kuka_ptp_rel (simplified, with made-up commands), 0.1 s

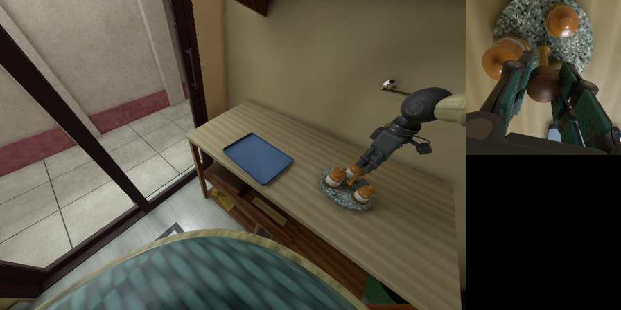R joints 134 31 43 108 123 63 169, 704 -137 171, 0 1 -100, -90 43 0, 31. Torso joints 553. Camera 115 47 602, 56 41 -72, 59 -81 0

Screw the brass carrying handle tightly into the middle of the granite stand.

PTP_REL {A1 0.04, A2 0.11, A3 -0.09, A4 0.02, A5 -0.05, A6 -0.21, A7 0.28}
GRIP(50.5)
